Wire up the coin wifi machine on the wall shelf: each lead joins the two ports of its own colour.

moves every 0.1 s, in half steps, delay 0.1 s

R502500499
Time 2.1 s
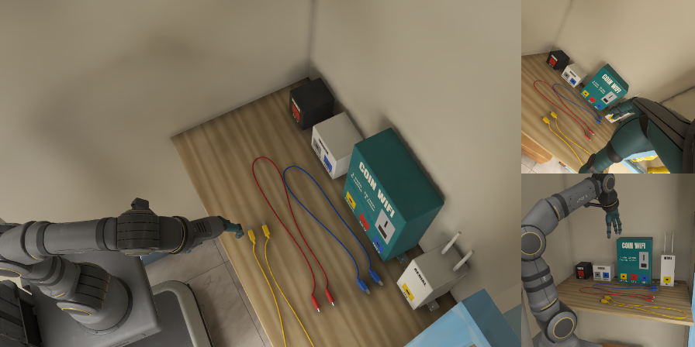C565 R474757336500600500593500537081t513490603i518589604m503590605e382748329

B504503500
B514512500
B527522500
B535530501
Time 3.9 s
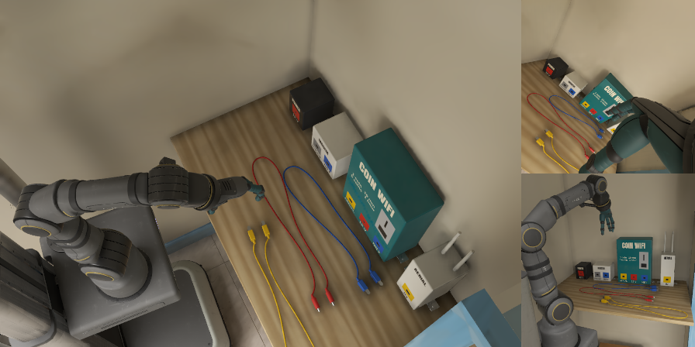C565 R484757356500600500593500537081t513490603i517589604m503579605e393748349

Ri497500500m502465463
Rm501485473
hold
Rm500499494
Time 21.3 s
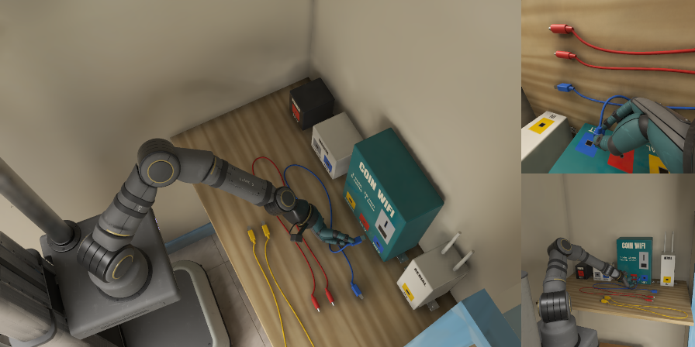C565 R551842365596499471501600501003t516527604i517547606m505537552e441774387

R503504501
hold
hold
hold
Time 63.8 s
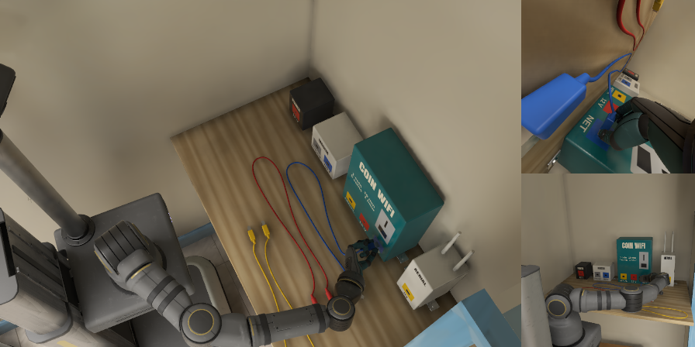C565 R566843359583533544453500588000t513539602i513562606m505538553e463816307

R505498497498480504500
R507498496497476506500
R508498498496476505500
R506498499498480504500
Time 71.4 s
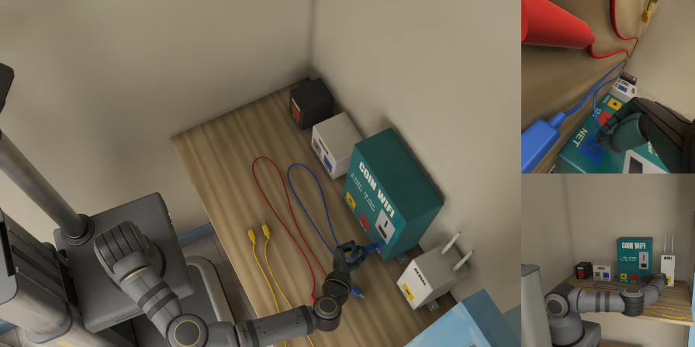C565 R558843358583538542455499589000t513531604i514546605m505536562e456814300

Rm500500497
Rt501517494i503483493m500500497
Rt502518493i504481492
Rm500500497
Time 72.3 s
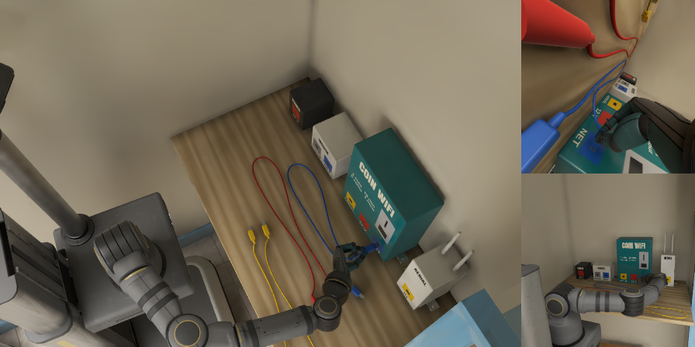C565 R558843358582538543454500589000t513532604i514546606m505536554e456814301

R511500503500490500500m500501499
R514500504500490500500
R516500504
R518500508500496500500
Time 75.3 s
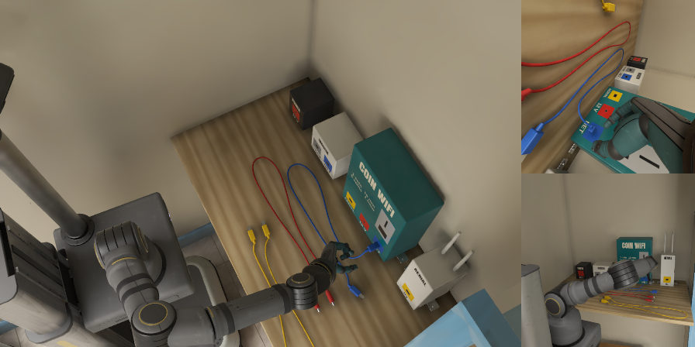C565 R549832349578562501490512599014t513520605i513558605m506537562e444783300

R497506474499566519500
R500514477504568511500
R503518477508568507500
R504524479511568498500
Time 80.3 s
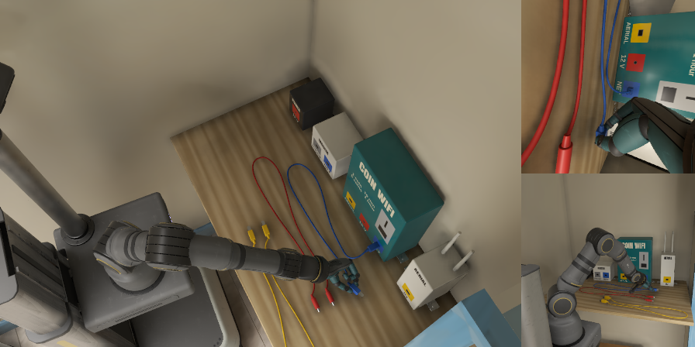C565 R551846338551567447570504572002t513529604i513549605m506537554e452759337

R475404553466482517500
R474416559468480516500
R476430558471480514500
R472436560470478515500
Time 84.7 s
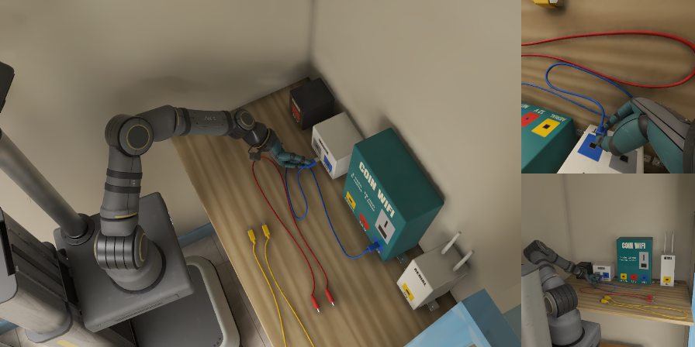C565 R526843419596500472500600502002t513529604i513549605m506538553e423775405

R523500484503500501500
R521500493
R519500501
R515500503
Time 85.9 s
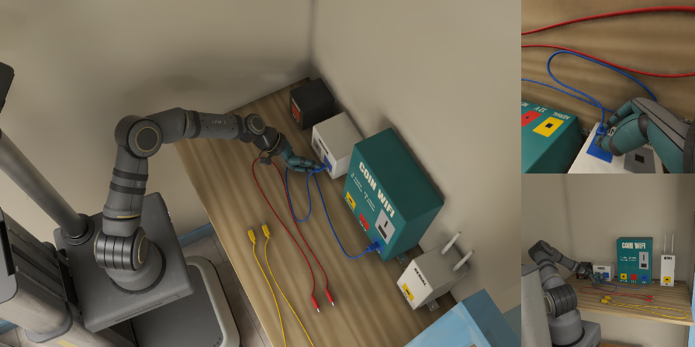C565 R532844417596501471500600503002t513529604i513549605m506538553e427776405

hold
hold
Rt503521492i504480491m500500501
R504496500t505531484i507470482
R505496501t505533482i507468480
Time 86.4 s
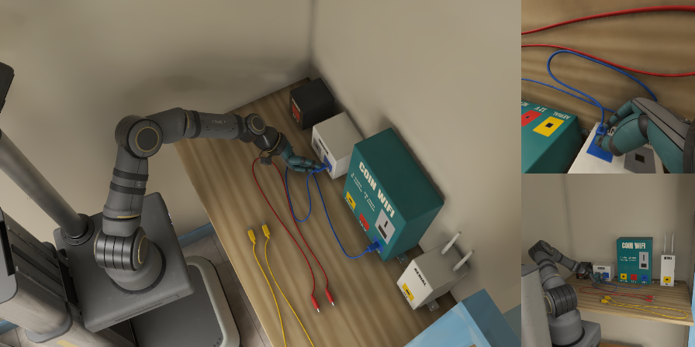C565 R532844417596501471500600503002t513529604i513549605m506538553e427776405

R508496502
R511496503m500500499
R514496504
R515496503
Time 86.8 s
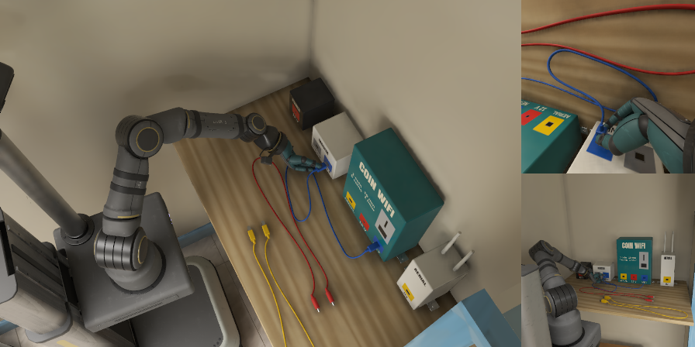C565 R532843418596501471500600503001t513530604i514549605m506538553e428776405

R516496504
R519496505
R520496507
R520496507
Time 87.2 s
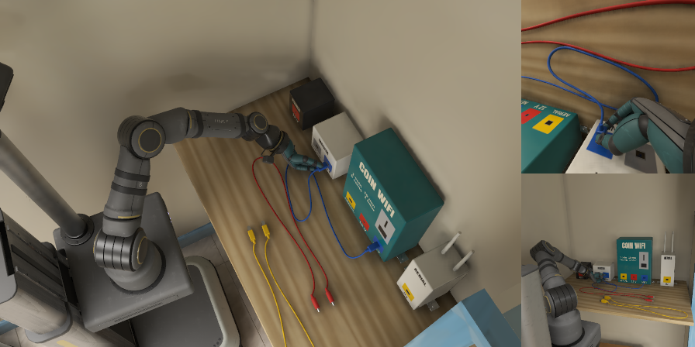C565 R533843418596501471499600503000t514530604i514549605m506538553e429777405

R519494505
hold
hold
hold
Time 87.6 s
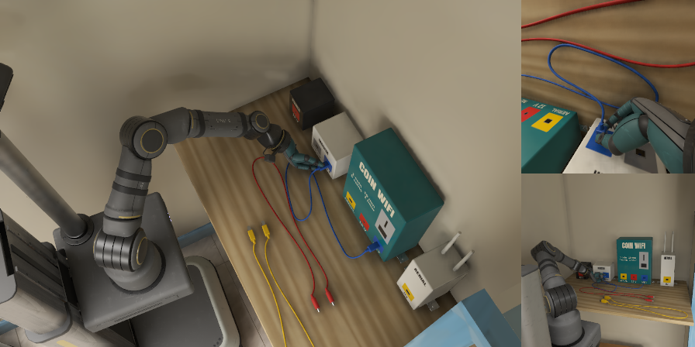C565 R534843419596502471499600503000t514531603i514549605m506538553e430777405

R508498498t502525488i504474486
R502500496500500500500t500509497i501490497
R499500494t500499500i499500500
R497500495t500499500i499501500
R481496499t500498500i500501500
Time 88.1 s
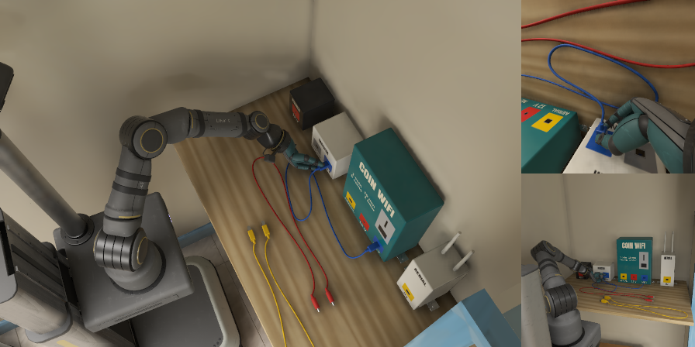C565 R534843419596502471499600503002t514530604i514551606m506538553e430777405

R460490507i501501500
R435470512t500494500i500505500m500500501
R419452512t500493500i500506499m500499505
R420438509i499505499
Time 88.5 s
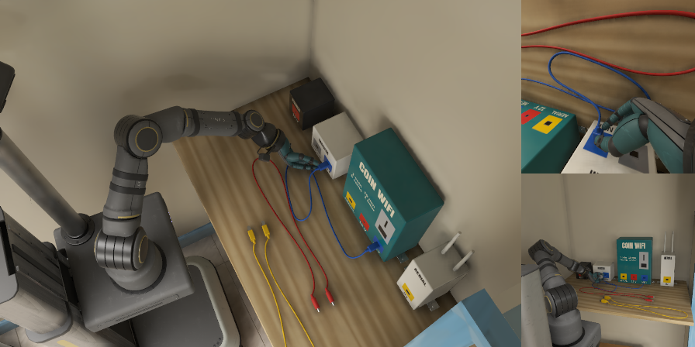C565 R528841420596501471499600503009t514525604i514555606m506538553e423773403

R432434502t499497501i499502500m500500505
R453442499m499500505
R470454496i500499500
R484472496m500499503
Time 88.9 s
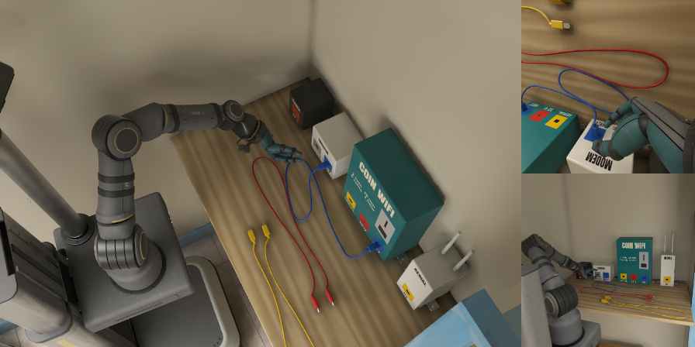C565 R518832421596502471499600503014t513521604i513559605m506537559e417766399

R492486498m500500502
hold
hold
hold
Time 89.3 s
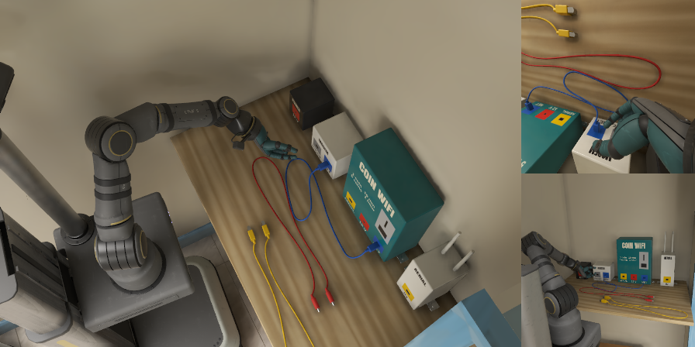C565 R515829420596502471499600503014t513521605i513558605m505537562e416764397

hold
Rt500497500i500504501
Rt499487501i499514502
Rt500477500i500524500
Rt500473498i500525497
hold
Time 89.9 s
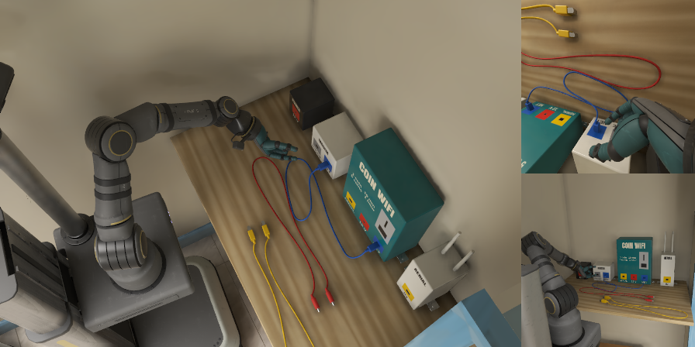C565 R515829420596502471499600503039t512505606i512577607m505537562e416764397

Rt500489498
hold
hold
hold
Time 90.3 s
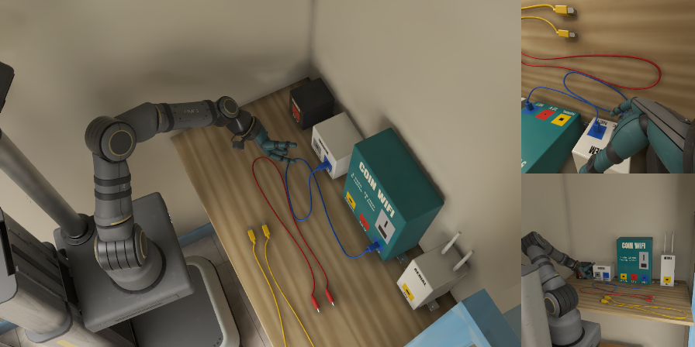C565 R515829420596502471499600503061t512489603i513588604m505537562e416764397

R505498481506506503500t500508501i500492500
R508498461516512507500t500511498i500484492
R512498436527522515500t500512494i500483488
R513498419536528519500t500512488i500489489e524460449
R515498409542536522500t500511488i501491494
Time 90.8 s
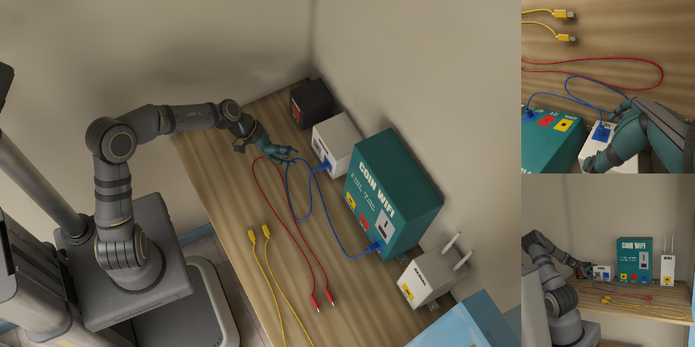C565 R516829414593509465495599512038t513502600i513570595m505537562e418760392

R515498406545542523500t501511492i501490498
R515498406546546524500t501510497i501490500
R517500409546550524500t501510499i501495500
R517500412545552523500t500505500i500499500
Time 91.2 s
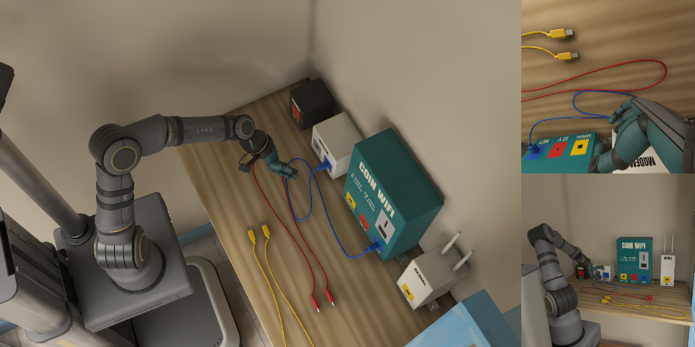C565 R518829401583527451490593534021t513514591i514560592m505537562e422755384

R517500417542556517500t500503499i501495498m500500499
R516500419540558514500t500496500i500498500m500499500
R517502421537560509500t500501500m500499500
R517502421535562505500t500503499i500497499m500500501
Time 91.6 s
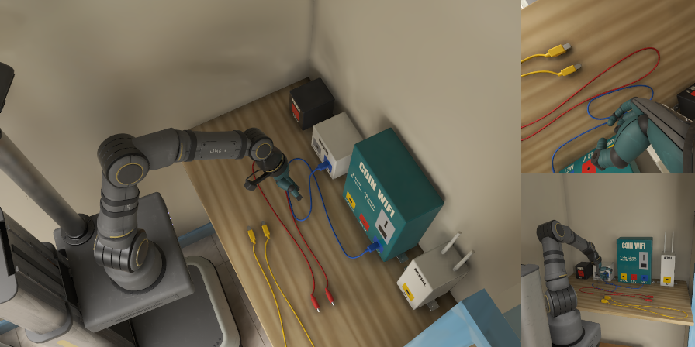C565 R520830387562548439494581558014t514519590i515556591m505537562e428752377

R517504421532564500500t501512496i502489495m500500498
R516504419531564494500t501502500i500501500m500501500
R516506419529564486500i499504502
R513508419528564480500t500497502e500498496
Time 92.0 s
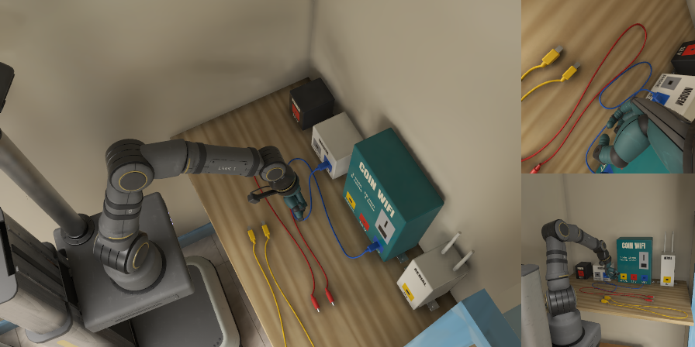C565 R521831374539561431516569571005t514526589i515550589m505536561e432752374

R514508420526562473500
R513510419525560467500
R514510416523556464500
R512514412523554459500
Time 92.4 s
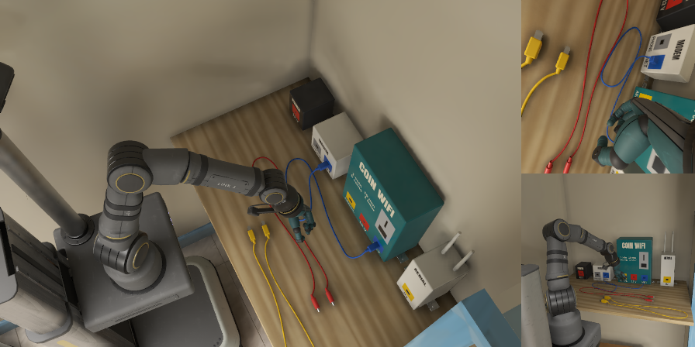C565 R523833360522569431553552568011t514523591i514556592m505537562e431752373

R513516410524552457500
R511522406526548453500
R512526403526544453500
R509530407525538456500
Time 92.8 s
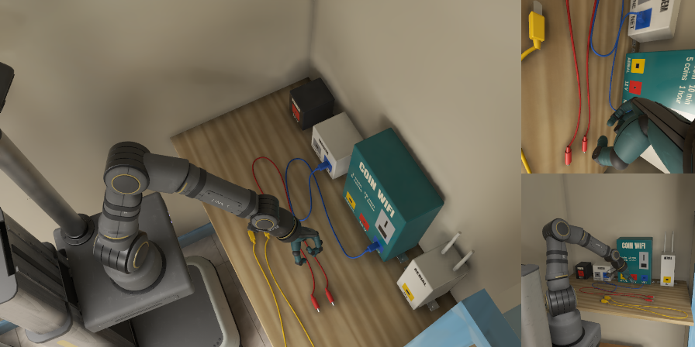C565 R525836348519572434577531556011t514523591i514556592m505537562e431751372

R508534417521532460500
R505534437515524470500
R505534456510516478500
R504528475
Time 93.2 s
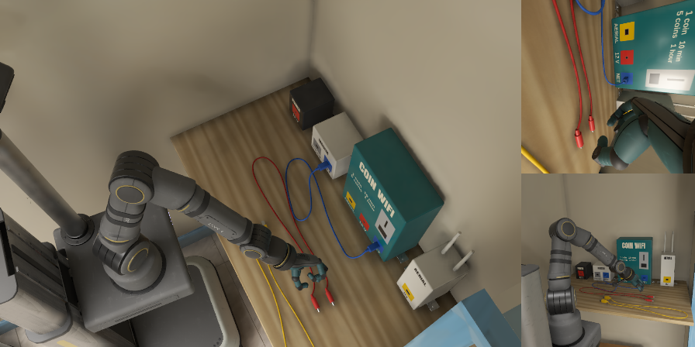C565 R526841334524575439591506542011t514523591i514556592m505537562e435751366

R502522487
hold
R502506499
hold
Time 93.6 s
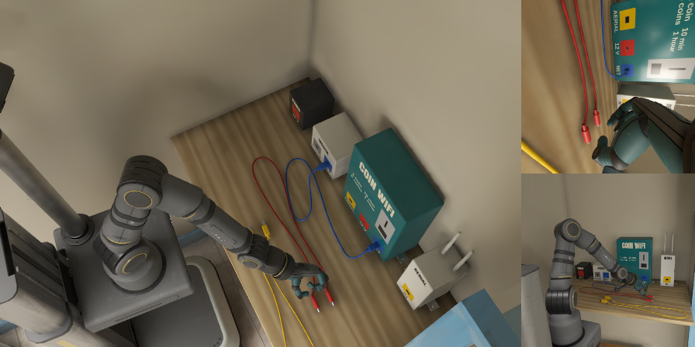C565 R527845331526576440592500539011t514523591i514556592m505537562e439752365

hold
hold
R500500500
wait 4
R500500500
hold
hold
R504510495
R506522490
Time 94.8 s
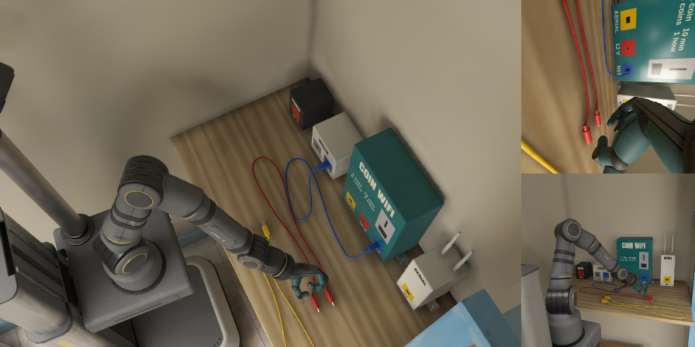C565 R527845331526576440592500539011t514523591i514556592m505537562e439752365

R509536483
R508544482500498500500
R507542484
R506536490
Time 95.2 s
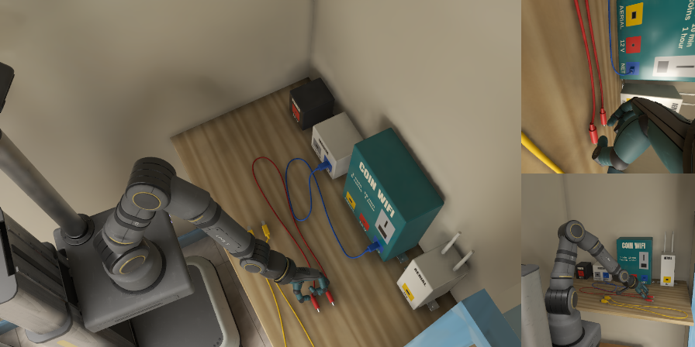C565 R528850329526575440592500539011t514523591i514556592m505537562e445755364

R501526495
R501516497
hold
hold
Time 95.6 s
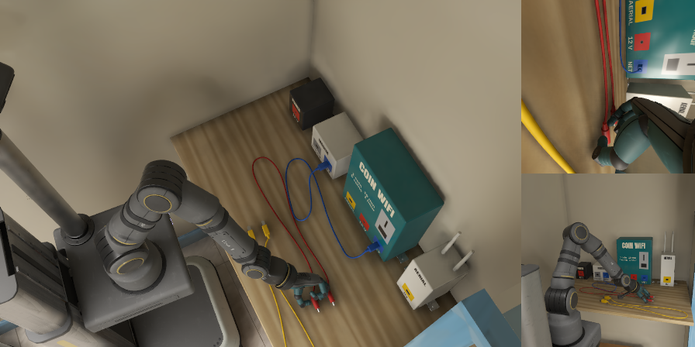C565 R528855328526575440592500540011t514523591i514556592m505537562e448756364

hold
hold
hold
Rt500501500i500499500
Rt501505500i501495500
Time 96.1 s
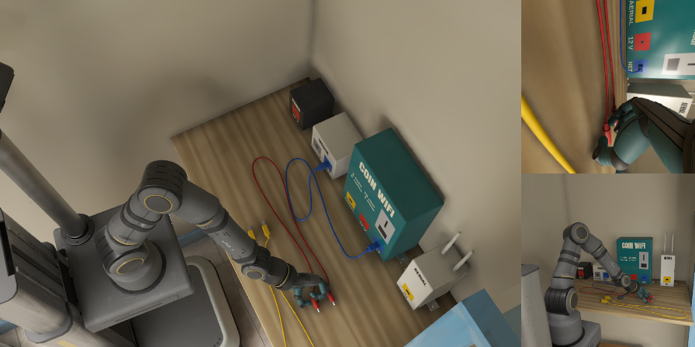C565 R528855328526576440592500540011t514523590i514556592m505537562e448756364

hold
Ri501495500
Rt500502500i500495500
Ri500495500
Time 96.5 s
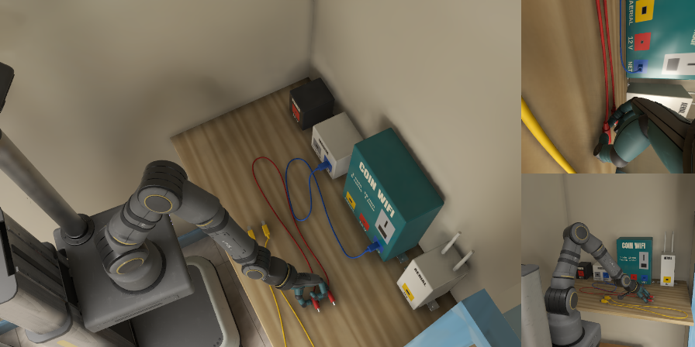C565 R528854328526575440592500540004t515527590i515551592m505537562e448756364

Rt500499500i500499500
Rt500500499i500498499
Rt501503498i501496497m500500498
Rt501506497i501493496m500500497
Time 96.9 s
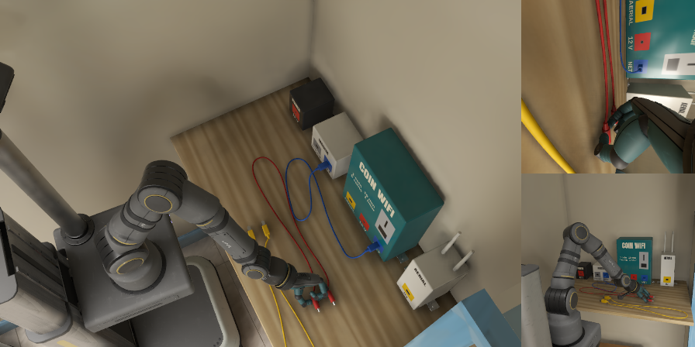C565 R528854328526576440592500540004t514527590i515550592m505537562e448756364

R500502500t501505498
Rt501504499i501496499m500500497
hold
Ri501495499m500500497
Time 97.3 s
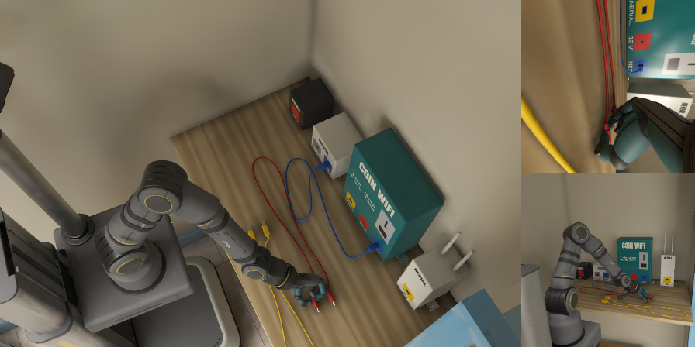C565 R528855328526575440592500540003t515528590i515549591m505537558e448756364

Rt501505498i501494498
Rt501506497i501494497m500500498
Rt501507497i501493497m500500498
R500496500t501510495i502490495m500500498
R500476504499496505500t502517491i503484490
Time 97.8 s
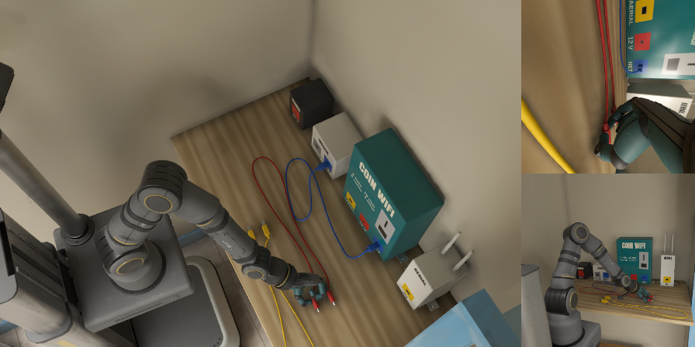C565 R528855328526576440592500540003t515528590i516548591m505537555e448756364

R502454512499490510500t503521487i503481486
R507436528497476518500t503520488m500501499
R509430541495464528500t503518490i502483488m500501498
R510434550491456533500t503514493i502487492
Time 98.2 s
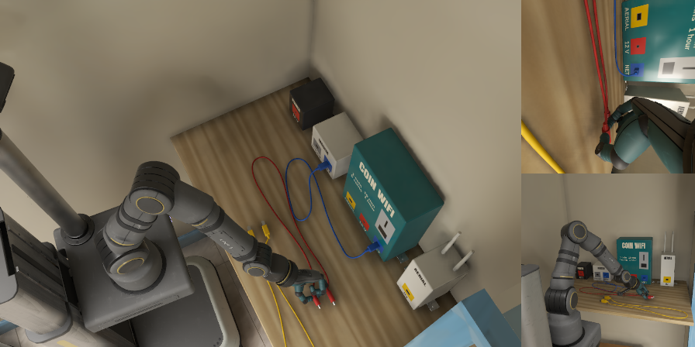C565 R528849330526576441590504544002t514528590i516548592m505537554e444753362

R510438550488454535500t503512494i502488493
R513444555485450534500t502515492i502486491e481492442
R513452564484444532500t502517490i503484489e494498462
R515462574486438531500t502518489i504483488
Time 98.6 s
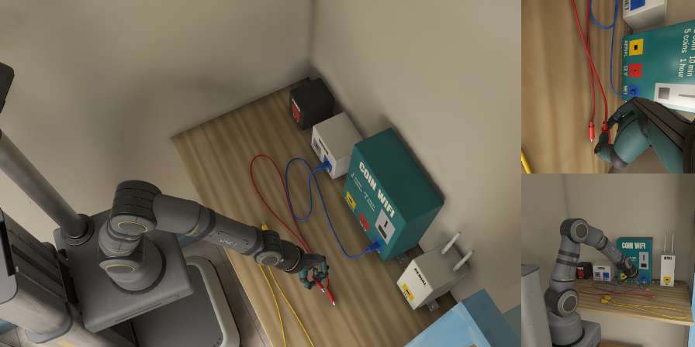C565 R530839338526577442571525565003t515528590i515548592m505538552e437750349

R512472578485434530500t502514493i503487492
R512478578484432525500t502515492i503486491
R512486578482432522500t502517490i504484489
R513492575483430514500t502519488i504482487
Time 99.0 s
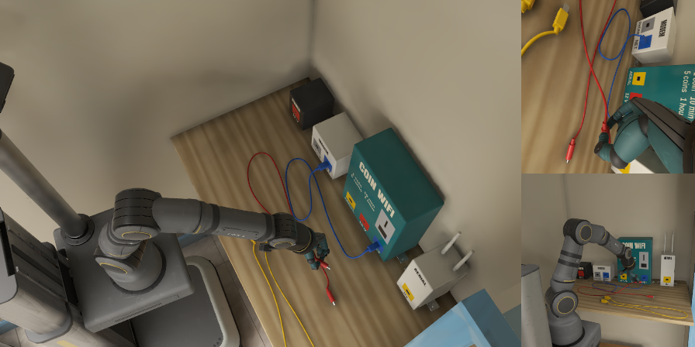C565 R532835349532577445544539581003t515528591i515548592m505538552e439750347

R515498574484428509500t503521486i505481485
R517504573485428502500t503522485i505480484
R519510574486428496500
R526520573490428490500
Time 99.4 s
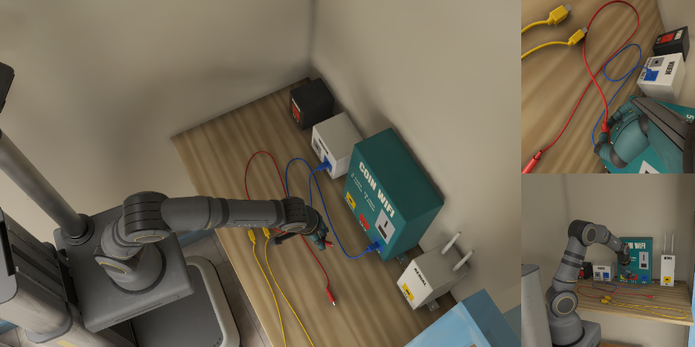C565 R535834361547575453508549587003t516528591i515548592m505538552e443753346

R532530572492428486500
R537536564494434485500
R541538555496442484500
R538538543498456488500
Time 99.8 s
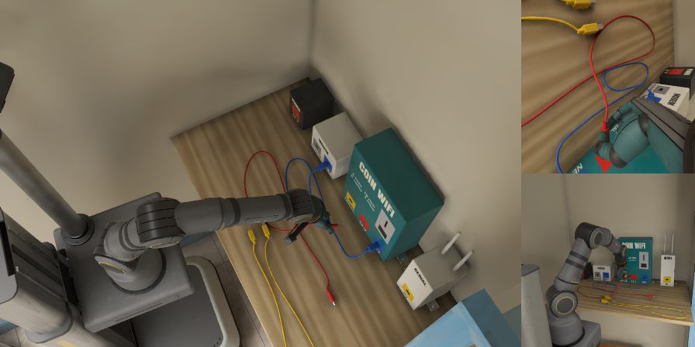C565 R541838375568569474475555580002t517528591i515548592m505538552e452758344

R536534530499468491500
R527526519500480493500i505481485
R519518512t500518488i504484489
R510510506t499514491i503487492m500500499
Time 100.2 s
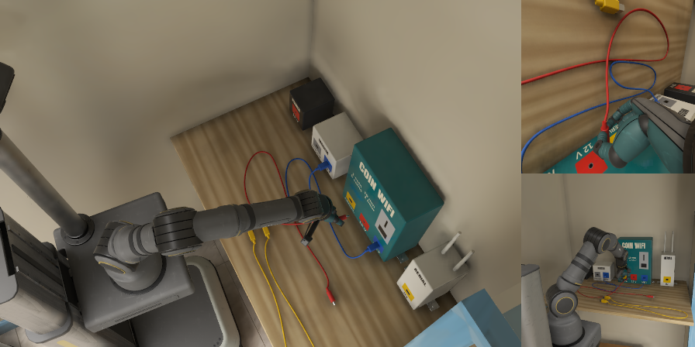C565 R546843380575565486464557574002t517528591i515548592m505538552e458763342

R506504503t498511493i502490494
hold
Rm500500501
hold
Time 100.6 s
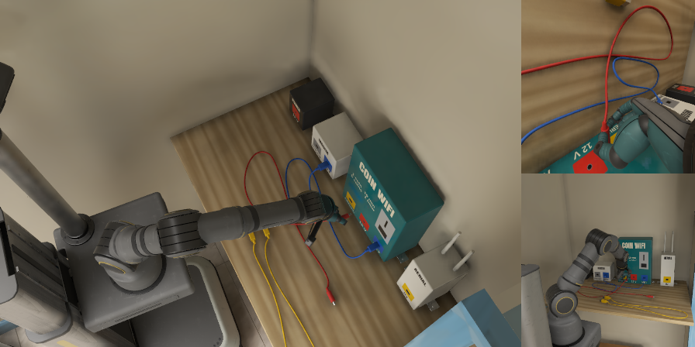C565 R547844381576564487464557573003t516528591i515548592m505538551e458763342

hold
hold
R508500491
R516500479500498500500
